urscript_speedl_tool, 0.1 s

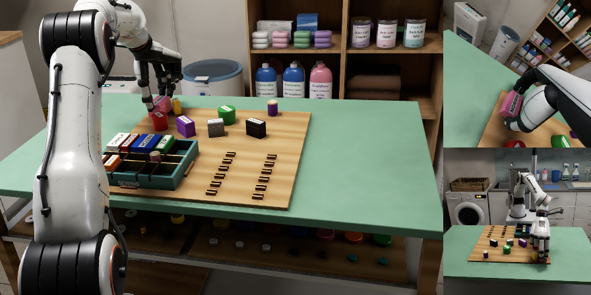R -228 500 1264, 1 100 0, 34 0 94, 79, tips 21 16 177, 34 116 178, 9 116 178, -14 57 94, -30 55 85. Base. Camera 559, -4 47 88, 100 8 0

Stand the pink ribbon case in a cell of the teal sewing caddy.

speedl(in_tool([-0.001, -0.001, 0.019, 0.00, 0.00, 0.00]), a=5)
rq_move(123)
set_thumb([0.000, 0.012, 0.000])
set_index([0.000, -0.015, 0.000])
set_middle([0.001, -0.015, 0.000])
set_ring([0.000, 0.000, 0.000])
set_little([0.000, 0.000, 0.000])
set_base([0.000, 0.000, 0.00])
